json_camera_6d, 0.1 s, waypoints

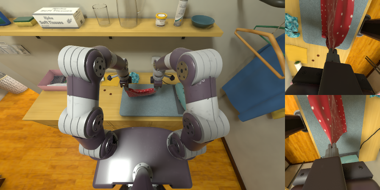R 99 -48 705, 1 53 85, -1 -85 53, 3. L -117 -49 705, 0 53 85, 0 85 -53, 2. Base. Head 0 57. Camera 1675, 0 -54 -84
{"right": {"position": [0.099, -0.048, 0.705], "rotation": [-1.000, 0.009, 0.003, -0.006, -0.848, 0.530], "gripper": 0.003}, "left": {"position": [-0.117, -0.049, 0.705], "rotation": [1.000, 0.000, -0.004, -0.002, 0.846, -0.534], "gripper": 0.002}, "base": [0.000, 0.000, 0.000], "head": [0.001, 1.000]}

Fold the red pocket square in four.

{"right": {"position": [0.099, -0.061, 0.633], "rotation": [-1.000, 0.004, 0.002, -0.002, -0.859, 0.512], "gripper": 0.002}, "left": {"position": [-0.117, -0.061, 0.634], "rotation": [1.000, 0.003, -0.004, -0.004, 0.843, -0.538], "gripper": 0.003}, "base": [0.000, 0.000, 0.000], "head": [0.003, 0.997]}
